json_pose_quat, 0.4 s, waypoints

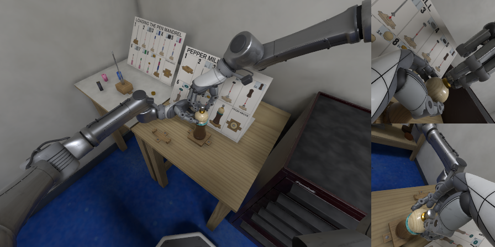R 570 -119 197, 0 0 -100, 7 100 0, 23, tips 15 31 134, 26 70 136, 7 70 135, -11 44 70. L 573 -115 144, -66 -75 -3, -75 66 0, 47, tips 13 -19 134, 26 -82 135, 6 -83 135, -11 -47 60. Base. Camera 133 -9 624, 64 -7 -76, -11 -99 0
{"right": {"position": [0.570, -0.119, 0.197], "rotation": [0.002, 0.034, 0.999, -0.001], "gripper": 0.023, "thumb": [0.015, 0.031, 0.134], "index": [0.026, 0.070, 0.136], "middle": [0.007, 0.070, 0.135], "ring": [-0.011, 0.044, 0.070]}, "left": {"position": [0.573, -0.115, 0.144], "rotation": [0.637, 0.294, -0.653, 0.286], "gripper": 0.047, "thumb": [0.013, -0.019, 0.134], "index": [0.026, -0.082, 0.135], "middle": [0.006, -0.083, 0.135], "ring": [-0.011, -0.047, 0.060]}, "base": [0.000, 0.000, 0.000]}

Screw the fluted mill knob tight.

{"right": {"position": [0.569, -0.118, 0.197], "rotation": [-0.002, -0.380, 0.925, -0.001], "gripper": 0.022, "thumb": [0.015, 0.032, 0.134], "index": [0.026, 0.070, 0.135], "middle": [0.006, 0.071, 0.135], "ring": [-0.011, 0.044, 0.071]}, "left": {"rotation": [0.636, 0.293, -0.654, 0.284], "gripper": 0.033, "thumb": [0.018, -0.041, 0.129], "index": [0.025, -0.072, 0.133], "middle": [0.006, -0.070, 0.131]}, "base": [0.000, -0.001, 0.001]}
